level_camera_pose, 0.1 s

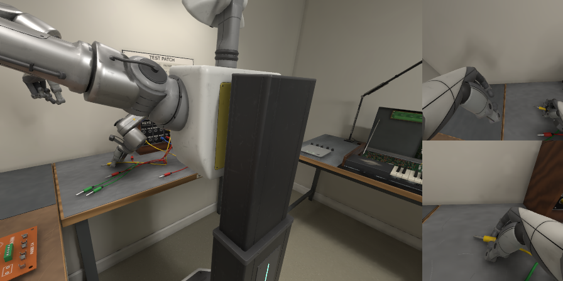R -472 443 854, -50 84 -19, -34 0 94, 1, tips 18 39 122, 19 63 123, 7 47 79, -11 43 70. L -533 116 660, 9 97 24, 93 0 -36, 5, tips 17 -35 122, 18 -66 124, 7 -47 80, -11 -43 71. Base. Camera 451, 2 32 95, 100 -6 0
R382611463450584481466500594001t500500500i500500500m500500500r500500500 L367529415509597524593500464005t500500500i500500500m500500500r500500500 B500500500

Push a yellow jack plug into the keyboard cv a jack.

R383607463450584481466501594000t503527487i505475484m500500497r500500497
